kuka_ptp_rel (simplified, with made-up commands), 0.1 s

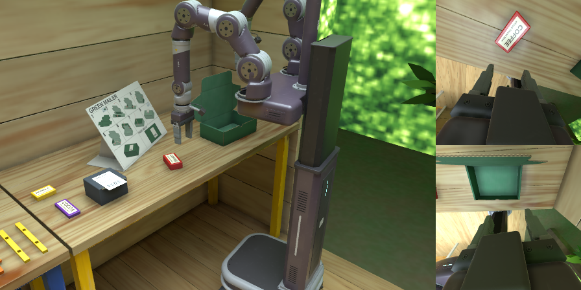R joints 6 7 10 127 0 36 -6, 342 -220 352, -1 1 -100, 1 -100 -1, 70. L joints 11 34 33 112 -6 1 -4, 346 243 145, 0 1 -100, 0 -100 -1, 62. Torso joints 852. Base. Camera -565 1359 826, 49 -75 -45, -83 -55 1

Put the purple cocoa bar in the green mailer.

R: PTP_REL {A1 0.08, A2 0.09, A3 0.00, A4 -0.09, A5 0.03, A6 0.01, A7 -0.10}
L: PTP_REL {A1 -0.08, A2 -0.04, A3 0.08, A4 -0.13, A5 0.01, A6 0.10, A7 0.07}
SET_base({forward 17.7, left 20.8, turn_left 2.27})
